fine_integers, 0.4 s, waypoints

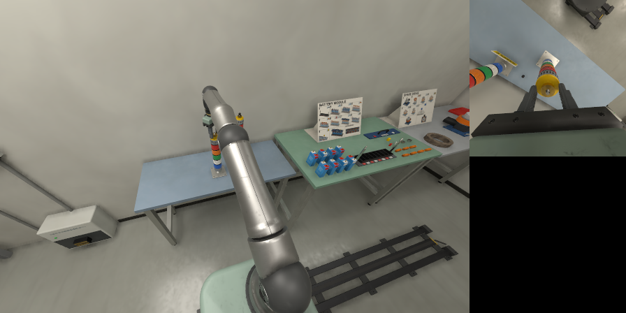R 745 41 1070, 0 0 -100, -65 76 0, 44. Base. Camera 12 128 1590, 70 -20 -69, -27 -96 0
74495,4066,106985,-10948,29439,62,4362,0,0,0

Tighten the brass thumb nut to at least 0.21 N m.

74475,4017,106918,-22508,21925,67,4362,0,51,0
